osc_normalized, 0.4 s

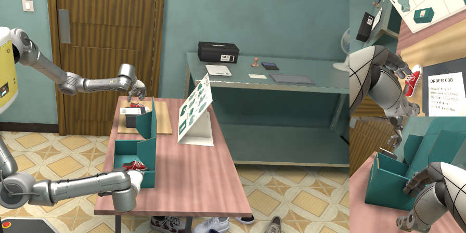R 621 -165 49, -3 56 -83, 30 80 53, 49, tips 13 18 134, 25 83 135, 6 84 135, -12 85 132. L 611 485 143, -24 28 -93, -77 -63 1, 62, tips 12 -12 134, 25 -90 135, 7 -90 135, -11 -91 131. Base. Camera 666 -1244 922, 9 89 -45, 99 -6 8

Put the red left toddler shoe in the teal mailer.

[0.000, 0.000, 0.000, 0.000, 0.000, 0.000, 0.05, 0.000, 0.000, 0.000, 0.000, 0.000, 0.000, 0.000, 0.000, 0.000, 0.000, 0.000, 0.000, 0.107, 0.413, -0.008, 0.004, -0.007, 0.462, -0.20, 0.000, 0.000, 0.000, 0.000, 0.000, 0.000, 0.000, 0.000, 0.000, 0.000, 0.000, 0.000, 0.000, 0.000, 0.000]
